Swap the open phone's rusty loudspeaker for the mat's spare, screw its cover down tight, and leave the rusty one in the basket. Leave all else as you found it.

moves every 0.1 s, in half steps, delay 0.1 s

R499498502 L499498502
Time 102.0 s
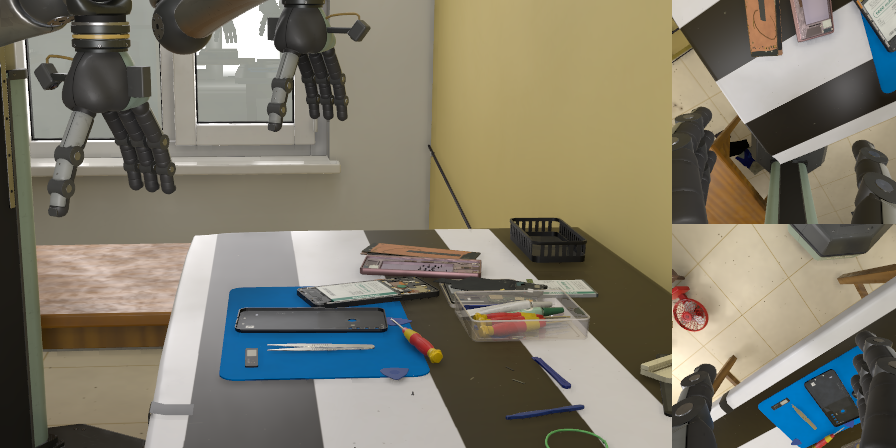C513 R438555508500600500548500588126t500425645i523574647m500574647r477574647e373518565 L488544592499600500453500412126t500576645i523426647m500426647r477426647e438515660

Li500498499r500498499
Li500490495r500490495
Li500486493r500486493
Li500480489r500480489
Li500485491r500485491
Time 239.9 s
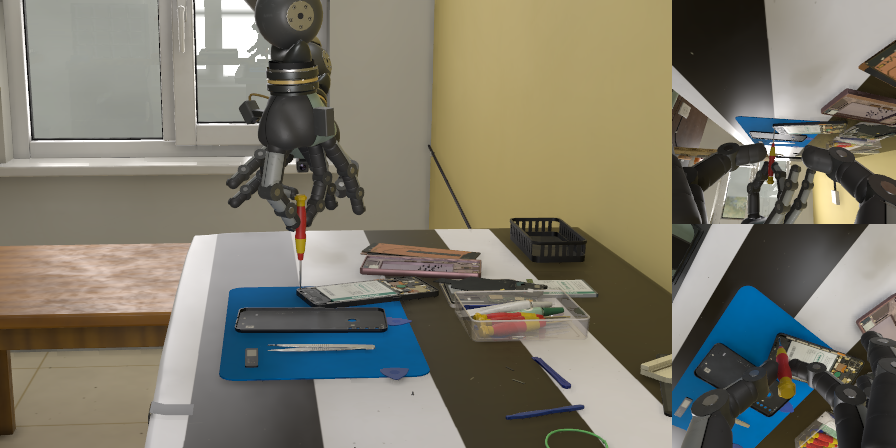C513 R489567535504600505569493572005t500488644i523578645m500511646r477578645e513469469 L491572578504571429600500505029t500525629i523398629m500478631r477397629e438466654

R499504497500386500500
R499504497500384500500
R499502497498384499500e499468513
R501502498497384501500 Le500502500
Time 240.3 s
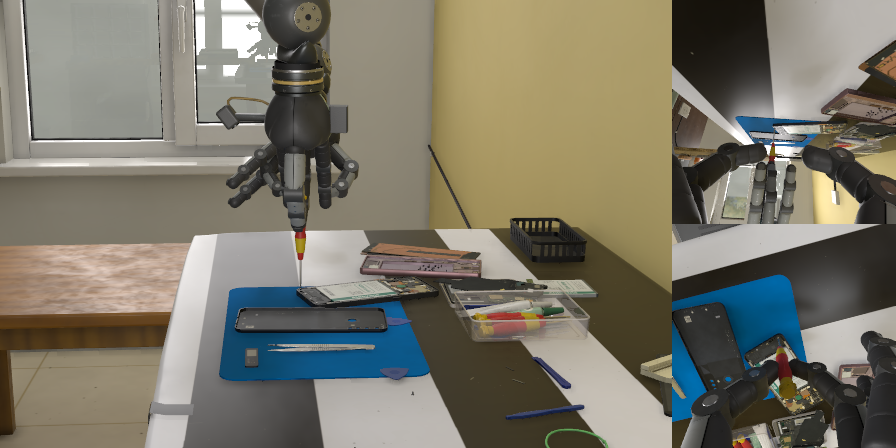C513 R489567535499600507499493600005t500488644i523578645m500511646r477578645e514463469 L491571578504571429600500505029t500525629i523398629m500478631r477397629e438466654

R498504499499384502500e495464526 Le496506500
R499502497500384500500
R499502497500384500500
R498504499497384501500e487466540
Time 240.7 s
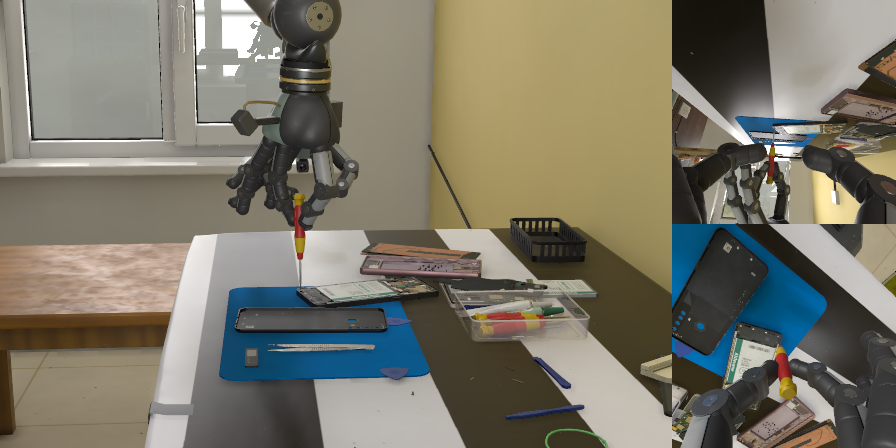C513 R489567536495600504423493564005t500488644i523578645m500511646r477578645e513455474 L491571578504571429600500505029t500525629i523398629m500478631r477397629e438466654

R499502497498384499500e488482534
R499502497500382500500e495504517
R499502497500384500500e496512514
R497504497498384499500e494512519
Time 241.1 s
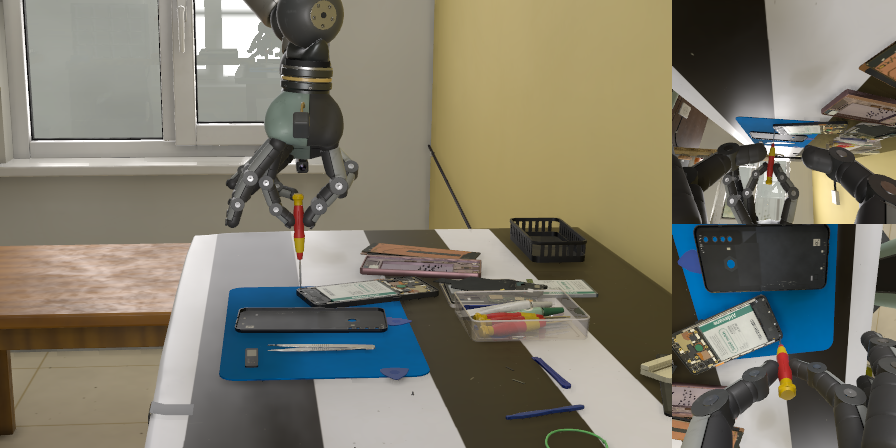C513 R489567536493600499402493483005t500488644i523578645m500511646r477578645e511451479 L491572579504571429600500505029t500525629i523398629m500478631r477397629e438466654

R497502497498384499500e495510517
R497502497498384499500e497512512
R499504497500382500500e495514511
R496502498500384500500e499526502
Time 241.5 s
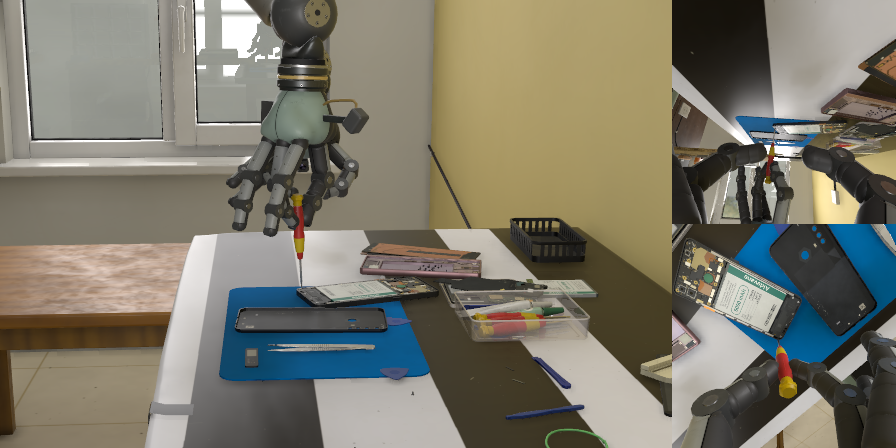C513 R489568535497600494449493414005t500488644i523578645m500511646r477578645e510453482 L491571578504571429600500505029t500525629i523398629m500478631r477397629e438466654

R497500497498386499500e502520501
R498500495498386499500t500518491m500470483e502510501
R499500497499384502500e501506498
R499500497499386502500e502502494
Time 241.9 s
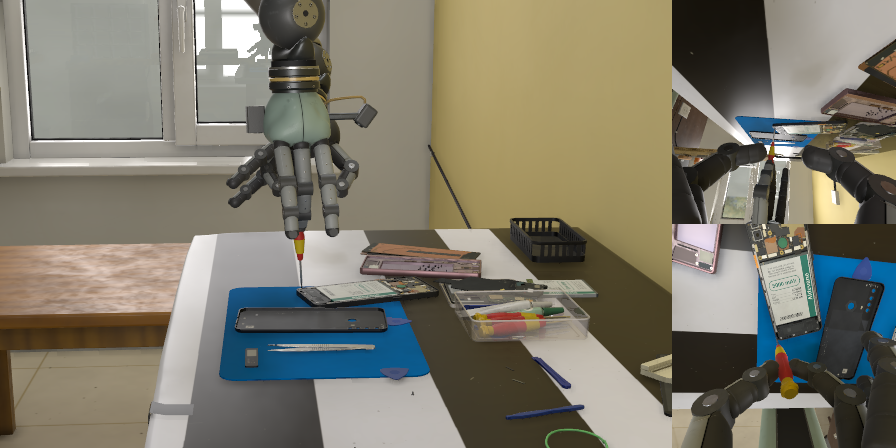C513 R488568535503600494532493406005t500488644i523578645m500511646r477578645e510456483 L491571578504571429600500505029t500525629i523398629m500478631r477397629e438466654

R497500497500386500500e503500493
R500498496500394500500e505502489
R499492497500432500500
R498490499500484500500
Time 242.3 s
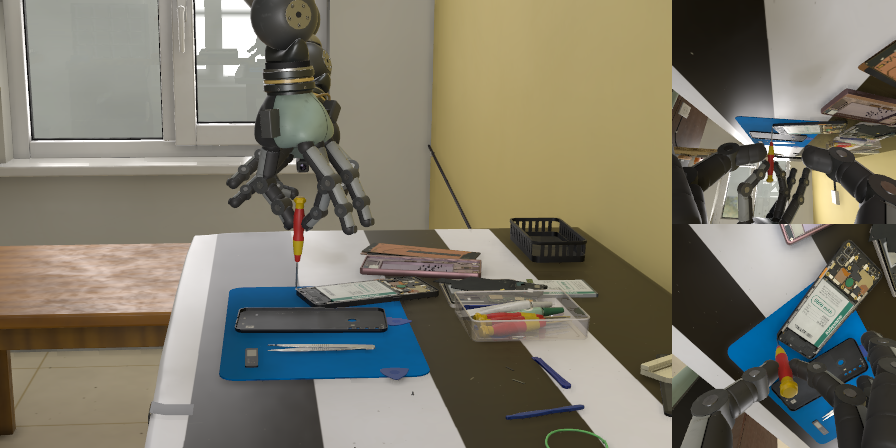C513 R489568535506600498592493461005t500488644i523578645m500511646r477578645e511456481 L491571578504571429600500505029t500525629i523398629m500478631r477397629e438466654

R498488499501544498500
R498490499501592498500
R499496497500612500500e500520500
R498498499500616500500
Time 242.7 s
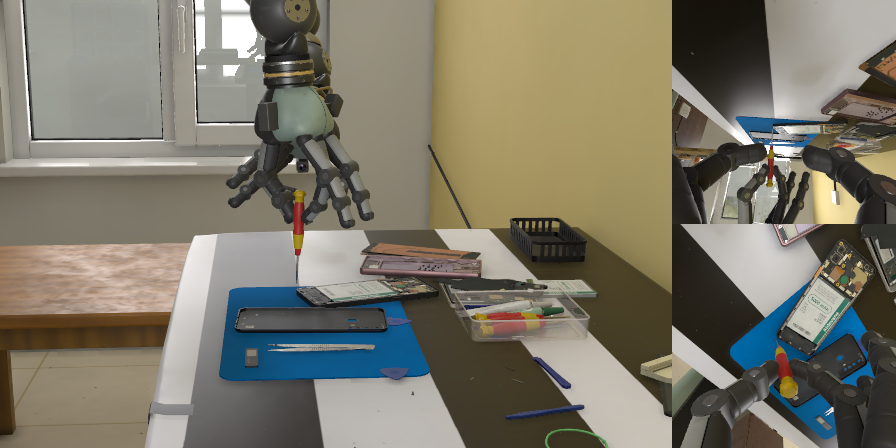C513 R489566535506600497580493440005t500488644i523578645m500511646r477578645e511457480 L491572578503571429600500505029t500525629i523398629m500478631r477397629e438466654

R498498499501614498500e500520500
R498498499501616498500e500508496 Le504498500
R498498499501616498500e502512490
R500498500501616498500e502502490
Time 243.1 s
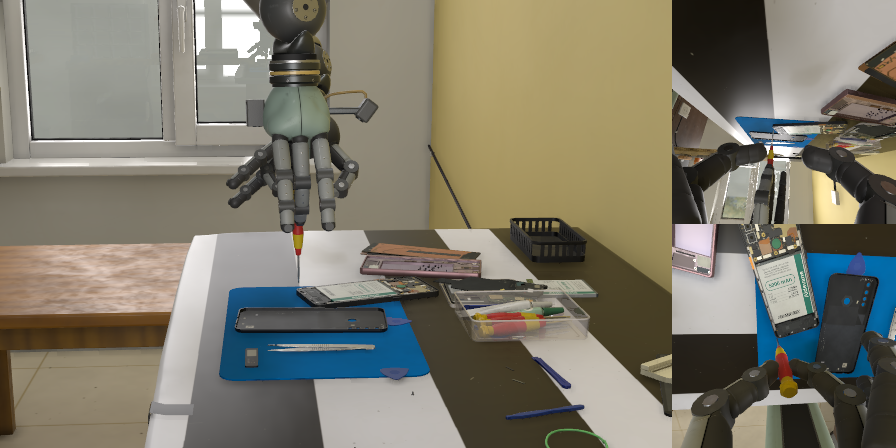C513 R488566535501600493506493400005t500488644i523578645m500511646r477578645e511461479 L491572578503571429600500505029t500525629i523398629m500478631r477397629e438466654

R498500499502614501500
R500498500503614499500e505502483
R499500497500616500500e504506485
R499498497500614500500e505512478
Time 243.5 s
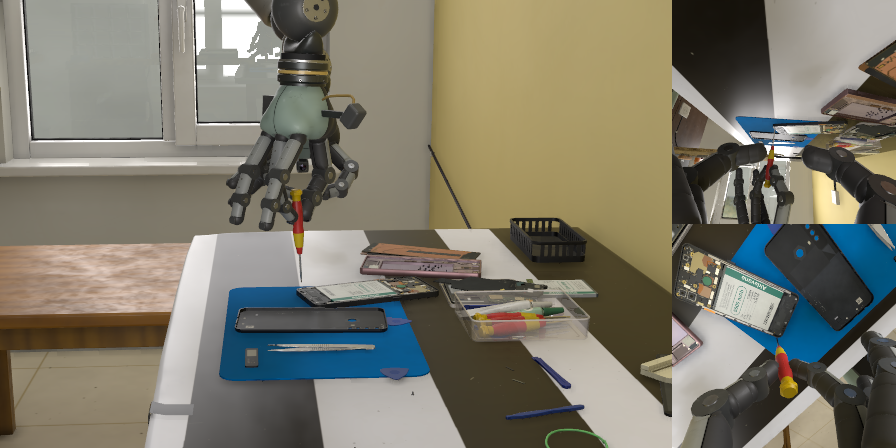C513 R489566536495600495428493431005t500488644i523578645m500511646r477578645e512463476 L491572578503571429600500505029t500525629i523398629m500478631r477397629e438466654

R499498497500614500500e506504476
R499498497501616498500
R499498497501616498500e504522476
R499498497503616499500e504506480
